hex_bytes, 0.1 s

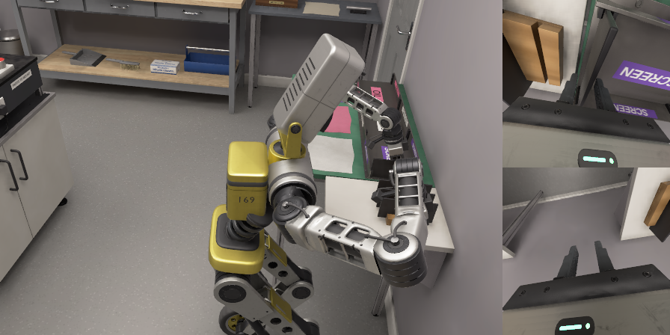R 472 825 881, 34 94 -2, 6 0 100, 32. L 573 947 1354, 34 94 -5, 13 1 99, 32. Base. Camera 1002, 2 58 81, 100 -4 0

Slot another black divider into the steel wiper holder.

800800800800800800B5E7EA8007C4800800800B66800800800
